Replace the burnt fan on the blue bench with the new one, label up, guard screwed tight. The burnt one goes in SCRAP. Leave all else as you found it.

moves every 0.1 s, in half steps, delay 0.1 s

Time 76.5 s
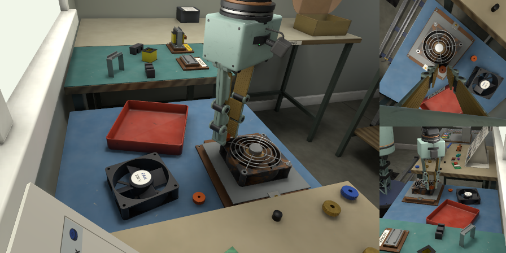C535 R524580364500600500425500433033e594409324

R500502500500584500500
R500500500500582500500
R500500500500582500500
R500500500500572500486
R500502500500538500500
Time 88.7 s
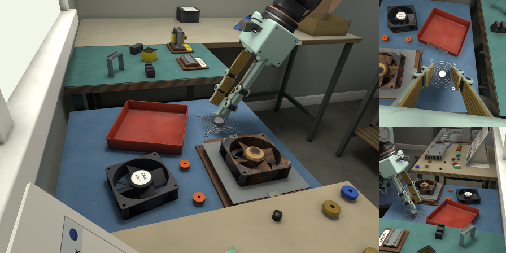C535 R526583402454589493480498598066e616417358

R524428423500496506540
R532458398498494501540
R534480385497492497539
R536500381495492497500
R536506381493492495500
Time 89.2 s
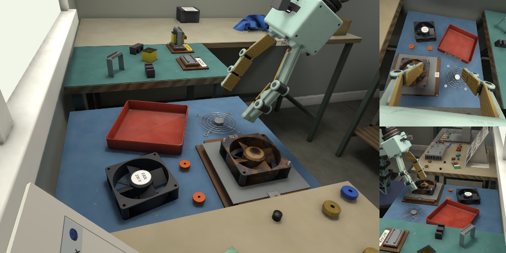C535 R533569379451587493477495597138e619395347

R534520388492490494500
R529532400493490495500
R521540435
R511540467494496500500
R504528489
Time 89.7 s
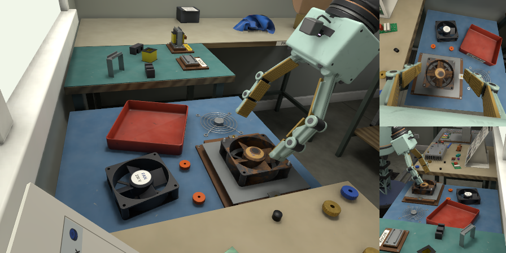C535 R541575356453587488472498596141e615391339

hold
R500498497
hold
hold
hold
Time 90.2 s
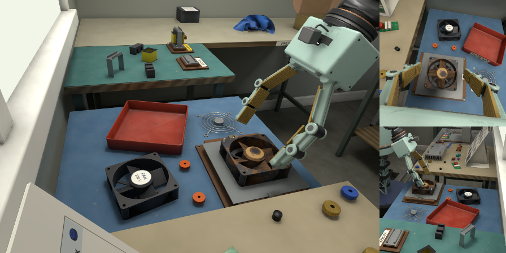C535 R541578355453587486471500596141e614394340

R500512500
R500524500
R500534500
R501534502
R500532503
